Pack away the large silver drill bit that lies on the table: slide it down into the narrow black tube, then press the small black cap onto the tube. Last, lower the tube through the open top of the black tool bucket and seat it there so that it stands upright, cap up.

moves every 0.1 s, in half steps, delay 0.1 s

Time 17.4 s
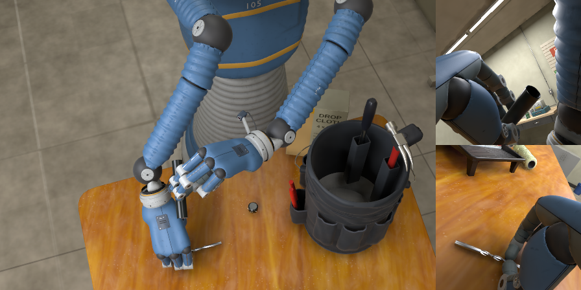C555 R459938455514599499518496402000t530559675i533587678m511570618r482565605e484810562 L462861467427553457536583541022t526450698i542404700m511403699r481431590e583817591

Rm500500497
Rm500500497r500500498
Ri500497499
hold
hold
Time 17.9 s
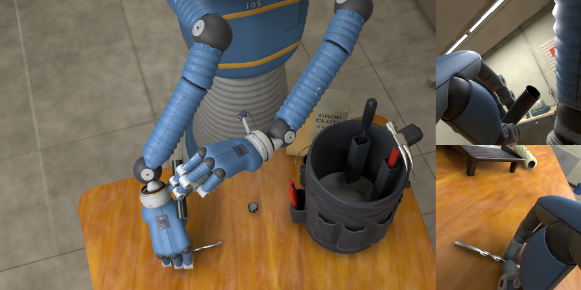C555 R459938455515599499518496402000t530559676i533586679m511570613r482565601e484810562 L462861467427553457536583541022t526450698i542404700m511403699r481431590e583817591

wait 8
R500494506
R500490508
R500484510
R501476512500502500500
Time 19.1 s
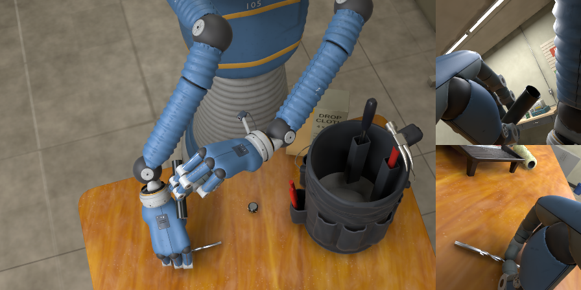C555 R459938455514599499518496402000t530559676i533586679m511570613r482565601e484809562 L462862467427553457536583541022t526450698i542404700m511403699r481431590e583817591

R501464520502506496500t501504499i501496498
R501452528504512494500
R498444544507522488500t501505498i501495498m500500498r500501498
R498442554511528484500i501494497m500500497r500501497e481434513
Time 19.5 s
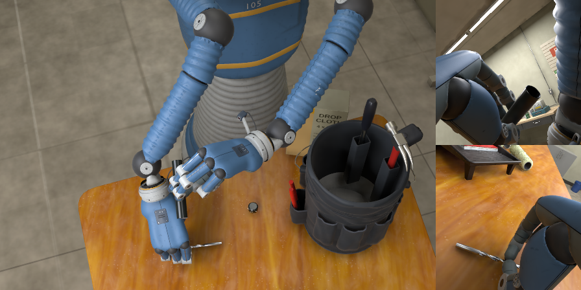C555 R459933458516599499514496401000t530560676i534586679m511570613r482565601e485806563 L462861467427553457536583541022t526450698i542404700m511403699r481431590e583817591

R500454546509524486500t501506497e472442507 Lt502483495i498510497m500506498
R501470530508514490500i501493497m500500498r500500498e470464499
Rt501507497m500500498
hold
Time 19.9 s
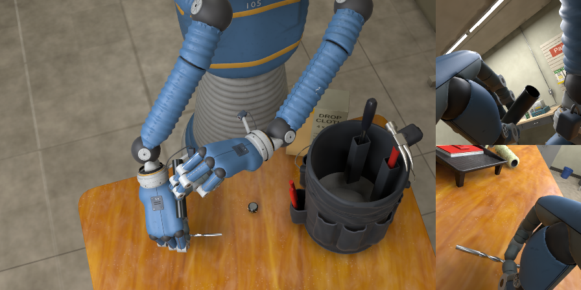C555 R459927464523597500502500400000t530559676i533585679m511570609r482566597e484794567 L462861468427553457537583541022t526450698i542403700m512402699r481431590e583817591

R502496502t501508496i501492496m500501498r500501498
Rt501509496m500501497r500501497
R502494506t501506497i501494497m500501496r500501496
R501488514m500500495r500501496
